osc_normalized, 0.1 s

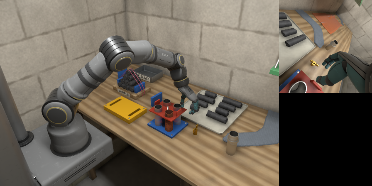R 517 -198 134, 0 22 -98, 1 -98 -22, 34, tips 12 16 105, 20 63 105, 5 62 105. Base. Camera -212 -664 734, 59 62 -51, 69 -72 -6

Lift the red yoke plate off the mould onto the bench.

[-0.016, 0.035, 0.000, 0.048, 0.007, 0.000, 0.16, 0.000, 0.000, 0.000, 0.000, 0.000, 0.000, 0.000, 0.000, 0.000, 0.000, 0.000, 0.000]
